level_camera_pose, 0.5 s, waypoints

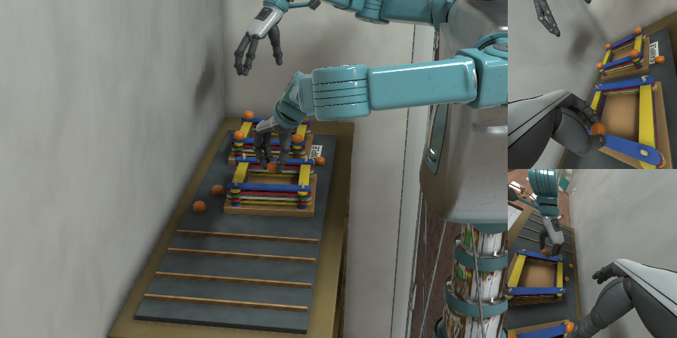R 15 552 1841, -1 100 0, -73 0 -68, 96, tips 15 -12 123, 21 106 124, 4 106 125. L 38 709 1610, -1 100 0, 66 0 -75, 20, tips 16 -29 124, 24 -64 125, 6 -63 125. Base. Camera 834, 0 41 91, 100 1 0
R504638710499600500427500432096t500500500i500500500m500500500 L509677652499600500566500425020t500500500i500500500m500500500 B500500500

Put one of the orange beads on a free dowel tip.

R504638710499600500426500432096 L526677649500600500552499415005t500489497i499505499m500506498
